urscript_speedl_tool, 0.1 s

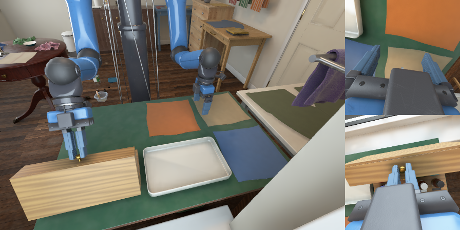R -249 380 254, 15 78 -60, -97 0 -25, 16. L 146 457 580, 0 100 0, -25 0 97, 94. Base. Camera 569, 2 67 74, 100 -3 0

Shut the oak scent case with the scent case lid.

speedl(in_tool([-0.090, 0.000, -0.030, 0.00, 0.19, 0.01]), a=5) # right
rq_move(226) # right
speedl(in_tool([0.000, 0.000, 0.000, 0.00, 0.00, 0.00]), a=5) # left
rq_move(0) # left
set_base([0.000, 0.000, 0.00])
